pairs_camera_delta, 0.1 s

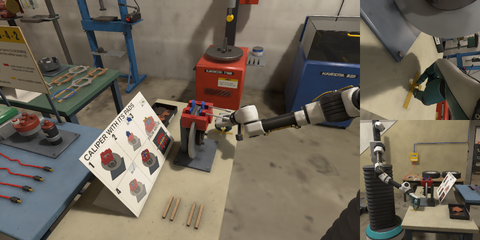R 222 50 1094, 19 40 90, -95 -17 27, 3, tips 15 33 124, 16 58 125, 6 44 70, -10 40 62, -21 39 56. Base. Camera 1490, -4 -80 -60

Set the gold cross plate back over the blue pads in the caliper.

position x=+0 y=+0 z=+0 grip=-2 thumb thumb_x=+0 thumb_y=+8 thumb_z=-2 index index_x=+1 index_y=-7 index_z=-2 middle middle_x=+0 middle_y=+0 middle_z=-2 ring ring_x=+0 ring_y=+0 ring_z=-2 little little_x=+1 little_y=+0 little_z=-2 | base forward=+0 left=+0 turn_left=+0.0
